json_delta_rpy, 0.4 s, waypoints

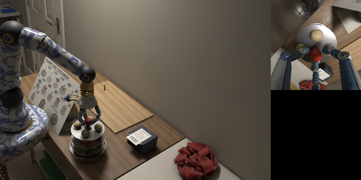R 317 -261 1055, 0 0 -100, 94 33 0, 43, tips 0 -30 147, 25 15 146, -25 14 146. Base. Camera -189 -1107 1861, 58 62 -53, 76 -64 9

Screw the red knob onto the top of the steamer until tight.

{"arm": {"position": {"x": 0.0, "y": -0.3, "z": 0.7}, "rotation": {"roll": 0.1, "pitch": 0.1, "yaw": 51.3}, "thumb": {"thumb_x": 0.0, "thumb_y": -0.1, "thumb_z": 0.0}, "index": {"index_x": -0.2, "index_y": -0.3, "index_z": 0.0}, "middle": {"middle_x": 0.5, "middle_y": -0.2, "middle_z": 0.8}}, "base": {"forward": 0.0, "left": -0.2, "turn_left": 0.0}}
